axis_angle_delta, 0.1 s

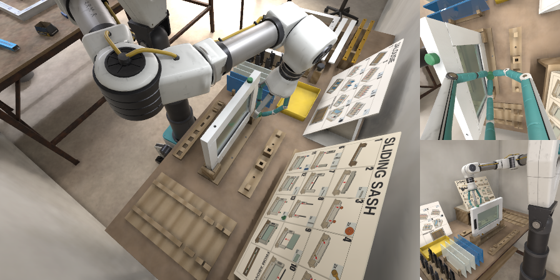R 504 -94 1030, -25 1 -97, 72 -67 -19, 14, tips 0 -13 198, 12 7 199, -12 7 199. Base. Camera 610 -532 1590, -31 40 -86, 86 51 -7

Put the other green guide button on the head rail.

position: 0.1 -2.1 6.6; rotation: -0.37 0.91 0.19 0.5; gripper: 0.0; thumb: 0.0 0.9 -0.3; index: -1.3 -0.8 -0.5; middle: 1.3 -0.8 -0.5
base: 0.0 0.0 0.0
